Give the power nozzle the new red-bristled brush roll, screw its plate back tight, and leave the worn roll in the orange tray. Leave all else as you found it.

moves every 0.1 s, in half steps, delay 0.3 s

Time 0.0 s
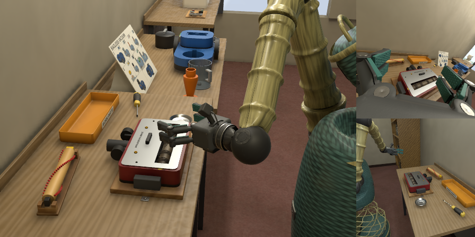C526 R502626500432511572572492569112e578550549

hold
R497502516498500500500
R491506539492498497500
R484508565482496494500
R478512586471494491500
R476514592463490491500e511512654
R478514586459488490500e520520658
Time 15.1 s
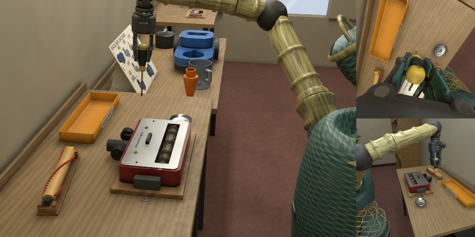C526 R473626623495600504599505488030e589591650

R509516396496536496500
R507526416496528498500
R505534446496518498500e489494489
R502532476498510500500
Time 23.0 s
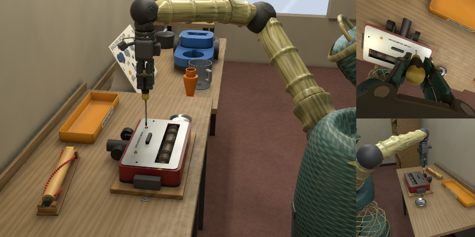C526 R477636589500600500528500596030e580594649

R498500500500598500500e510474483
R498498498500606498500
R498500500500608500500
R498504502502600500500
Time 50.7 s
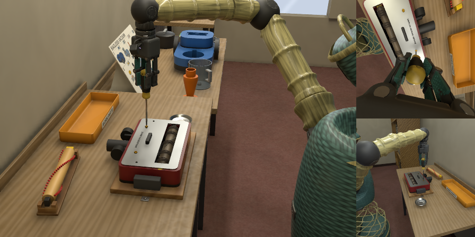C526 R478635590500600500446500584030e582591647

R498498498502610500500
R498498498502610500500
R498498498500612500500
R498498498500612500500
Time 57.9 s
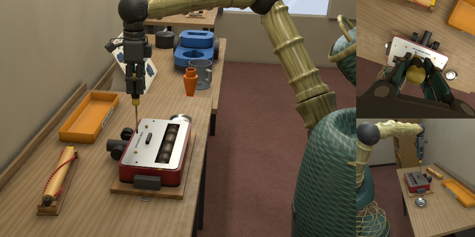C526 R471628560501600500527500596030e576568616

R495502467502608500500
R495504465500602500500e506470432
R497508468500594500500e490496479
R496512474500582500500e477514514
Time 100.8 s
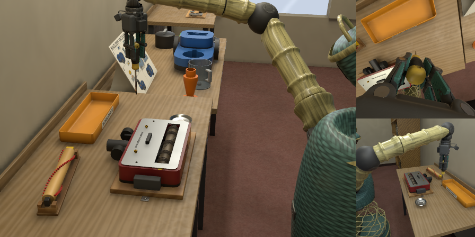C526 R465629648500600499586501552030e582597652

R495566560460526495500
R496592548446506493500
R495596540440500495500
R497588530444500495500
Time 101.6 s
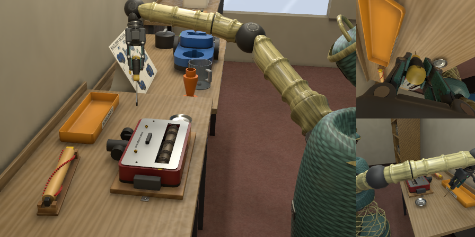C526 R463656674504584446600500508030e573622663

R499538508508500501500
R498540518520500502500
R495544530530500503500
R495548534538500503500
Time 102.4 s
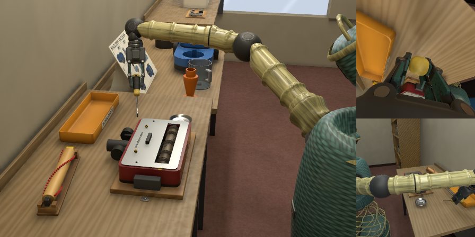C526 R463677684503592461600500508031e574627666

R498562522538500503500
R499548512532500503500
R502534504526500502500
R502520500518500502500
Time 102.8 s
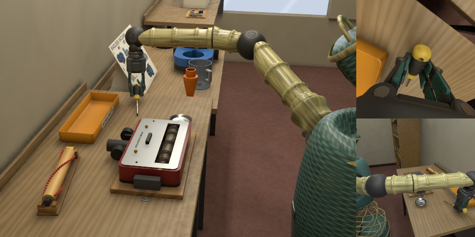C526 R462690690501599487600500508031e578626667

R500506500
hold
R500504500502500500500
hold
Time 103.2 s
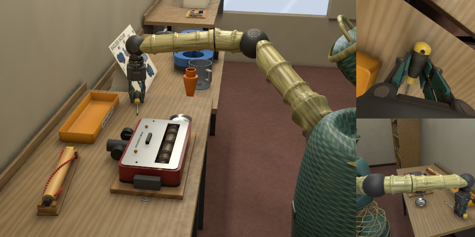C526 R462694690500600499600500507030e579625667

hold
R500500500500500500500
hold
hold
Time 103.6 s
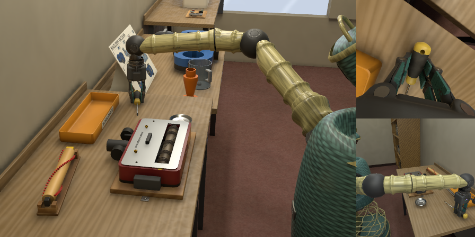C526 R462694690500600499600500508030e579625667

hold
R500498498
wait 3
R500500498500500500510
R500500498500500500504
hold
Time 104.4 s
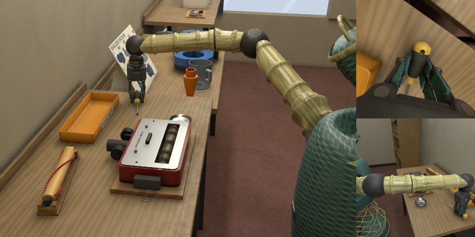C526 R462694690500600499600500508030e580625667

hold
R500496500500500500517
hold
R500498498
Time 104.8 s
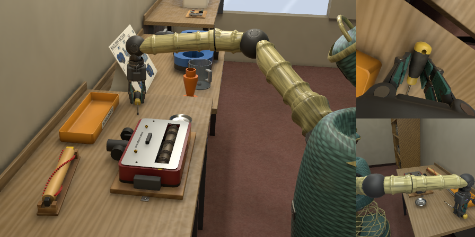C526 R462695690500600499600500508034e580625667

hold
hold
R500492500
R500484500502500500500
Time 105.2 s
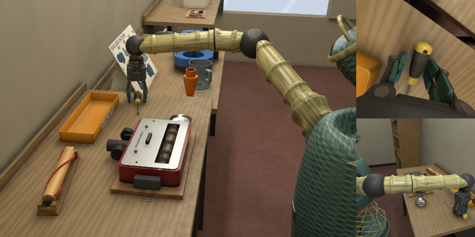C526 R462694690500600499600500508051e580625667

R500464498
R500444498502498500500
R500426498505488506500
R500414496513474513500
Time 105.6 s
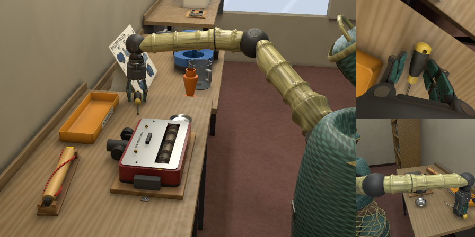C526 R462691691500600500600500508051e580624667

R503404492528460525500
R504400482541450536500
R505408466549446538500
R506428450553448537474
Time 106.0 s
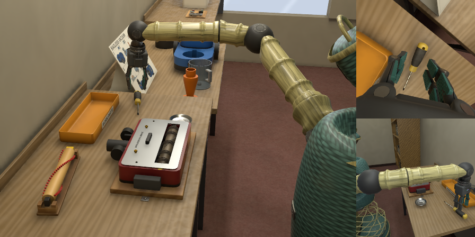C526 R462671690485598513594510531051e587618667

R508450434556446531500
R513466425558446523500e563554534
R513482415557444513500e539576536
R514494411556444503500e524562526
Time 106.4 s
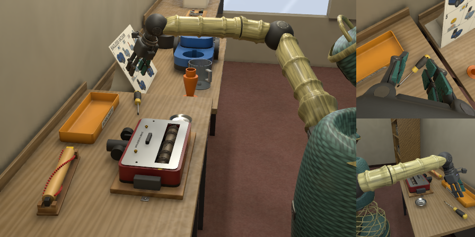C526 R463657680455582535574512566025e608620673

R514500405553442489500e511528511
R517498397550440476500e498512504
R517500397549440472500e492496497
R517502399547440470500e491478491
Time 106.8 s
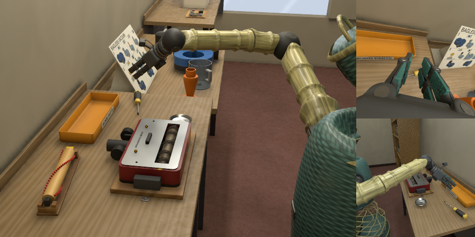C526 R466654661436564542538479590025e614631678

R516502403541440463500
R516504403536440457500
R516504403524440450500
R518502407513442441500
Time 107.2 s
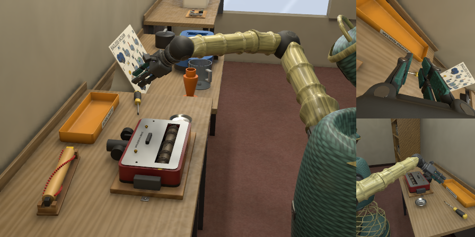C526 R469654639434566535489444582025e612627676

R518502409506444436500
R516504409498446436500
R518508407494448435500e418454451
R518518407489448437500
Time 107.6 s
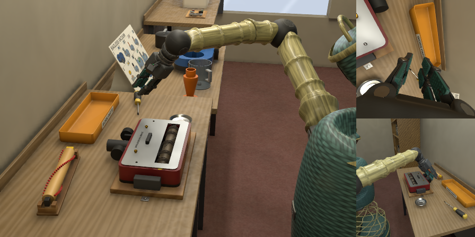C526 R473655619453586520435451558025e603612668

R515534417488454449500
R512544433491464461500
R509544461494476477500
R504538482497486490500
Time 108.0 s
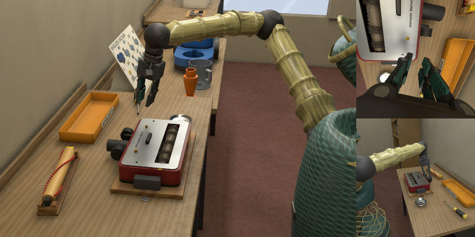C526 R477661598492600502403492524025e586605659

R503520494
R500506498498498498500
hold
hold
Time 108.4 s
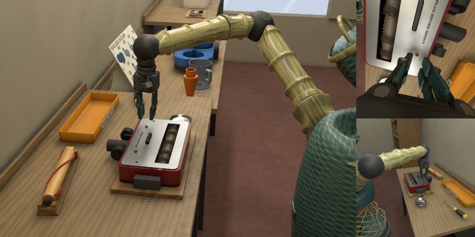C526 R478667594500600500401500515025e580606657

R500512498
R500524498
R500528498
R500524500
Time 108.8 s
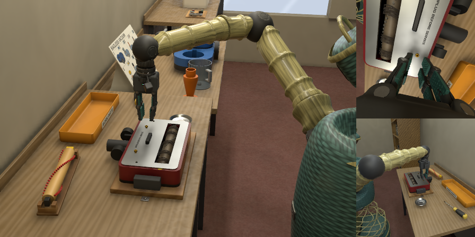C526 R478669594500600500401500515025e579606657

R500520500
R500516498
R500510498
hold
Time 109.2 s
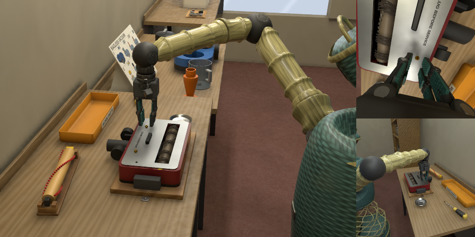C526 R478674594500600500401500515025e579608658

hold
R500500500500500500483
hold
hold
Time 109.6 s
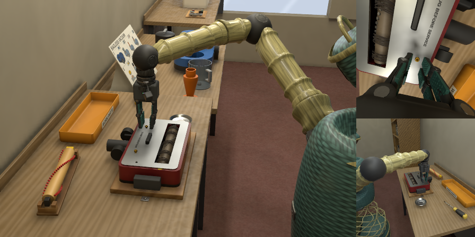C526 R478675594500600500401500515025e578608658

hold
R498496498
R498494500
R498492500
R498488500500502502500
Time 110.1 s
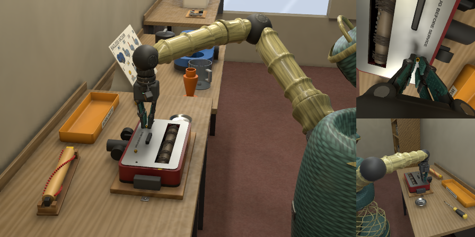C526 R478675594501600500401501515010e578608658

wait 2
R498494498
R498498498500506502500
R502500498500532500500
R506500497500562500500
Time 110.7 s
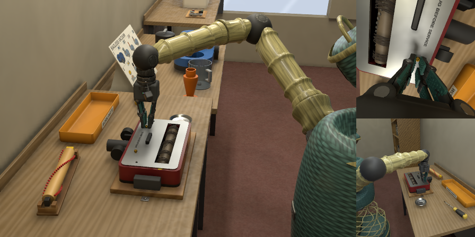C526 R478675594501600500401501515010e579608658

R506500495500576500500
R507500493500578500500
R505500492502578500500
R503500492502566500500
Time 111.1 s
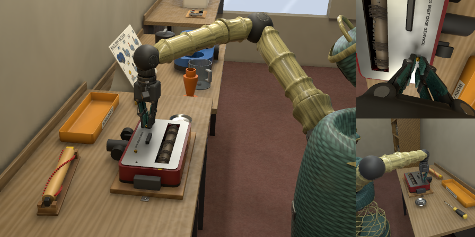C526 R479675594500600500410500544010e580605657

R496500498500510502500
R492500505500448502500
R489500507500418500500
R488500505500412500500
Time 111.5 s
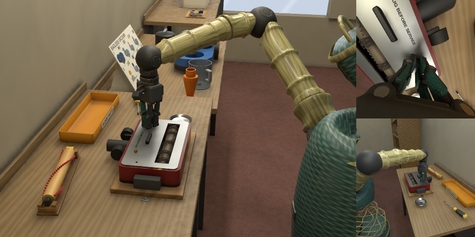C526 R481675592500600500441500581010e581601655

R486500503500412502500
R486500501500412502500
R486500501500410502500
R486500499500412502500
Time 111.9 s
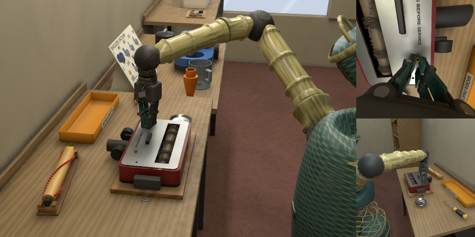C526 R479675594501600500406501535010e579607658

R488500497500412502500
R488500495500412502500
R491500493500412500500
R491500491500412500500
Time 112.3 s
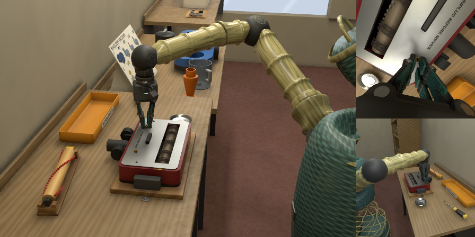C526 R476675594500600500405500470010e576612659

R493500489500412502500
R495500490500412502500
R497500490500414502500
R499500490500414500500
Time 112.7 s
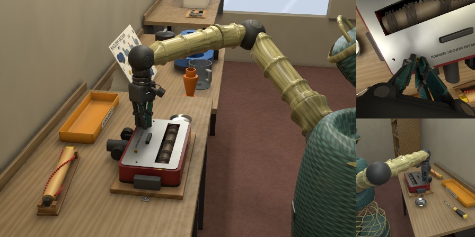C526 R474675592501600500444500417010e573616659

R501500490500412500500
R503500490500418500500
R503498494500448500500
R500494498
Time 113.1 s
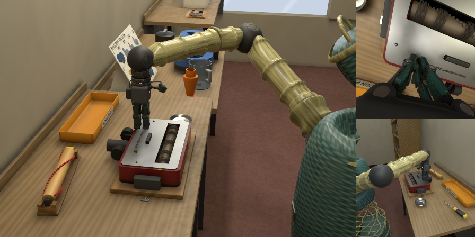C526 R473675589500600500514500401010e570619660

R500492500
R500492502
hold
hold
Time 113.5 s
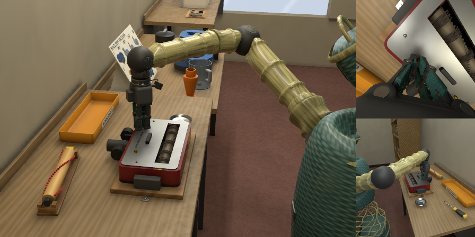C526 R474674589500600500536500407010e570620660

hold
R500494498
R500490498
R500486498
R500484502500502500500
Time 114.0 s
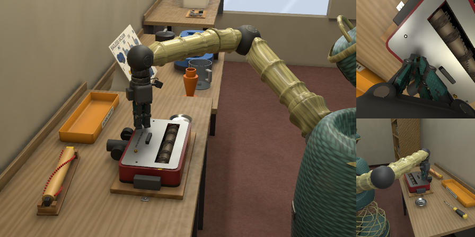C526 R474673589500600500536500407010e570620660

R491480511500514500500
R480478522500532500500
R469484533500550500500
R464492541500564500500
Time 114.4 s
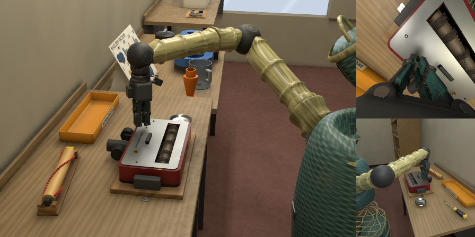C526 R473669590500600500532500405010e570619659

R462498545500572500500
R462500543500578500500
R464502539502580500500
R467506537502582500500
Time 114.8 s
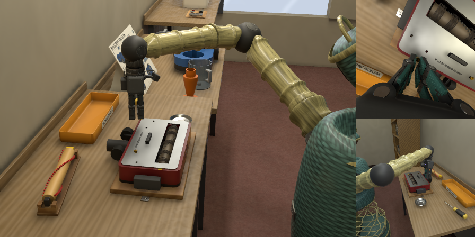C526 R467667597500600500494500400010e569616658

R469514535502582500500
R471522532500580500500
R478534526500580500500
R482544521502580500500
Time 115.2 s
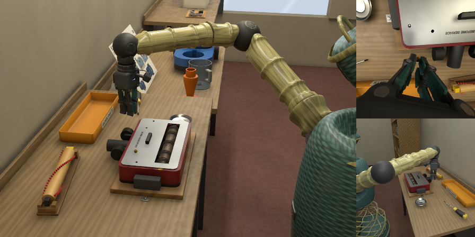C526 R458669607500600500432500427010e568614656

R489550511502576500500
R496554504500572502500
R500554500500560500500
R500548500500546500500
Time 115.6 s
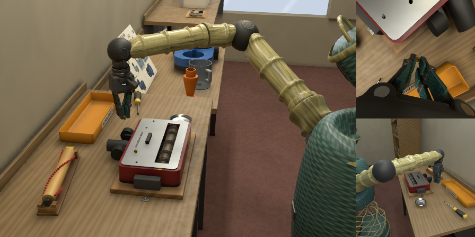C526 R454678612501600500403501477010e566614655

R500536498500528500500
R502526498500514500500
R502516500500506500500
R500512500
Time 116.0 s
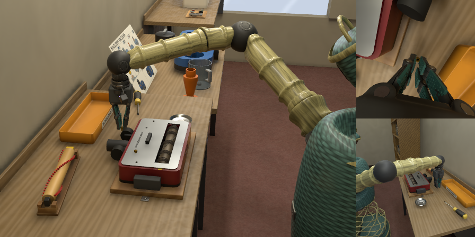C526 R454689612500600500401500513010e565615655

R498510498
R500510498
hold
R500502500
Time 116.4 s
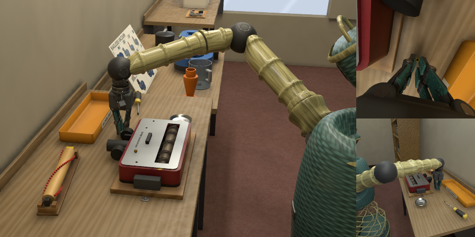C526 R454692613500600500401500515010e564616655

hold
hold
R500500500
hold
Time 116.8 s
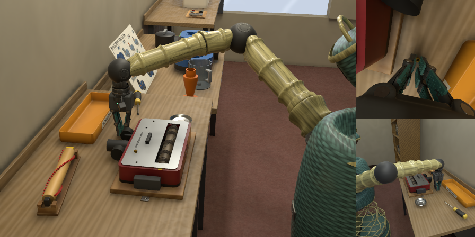C526 R454693613500600500401500515010e564617655

hold
hold
R500500498500500500516
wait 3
R500496500
R500494500
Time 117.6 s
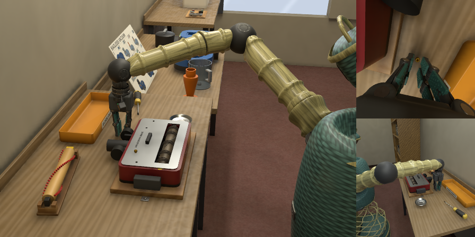C526 R454693612500600499401500515026e564617655

R500486498
R500474498
R500458498502500504500
R500436498505500514500
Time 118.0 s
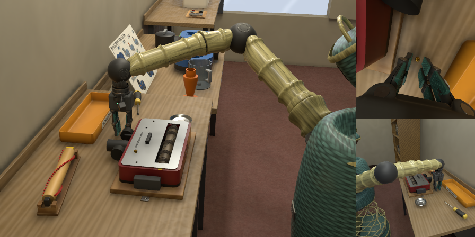C526 R454692613500600499401500515026e565616655

R503414492510500527500
R504396480514500547500
R510398459517500558500
R520418431513500553500
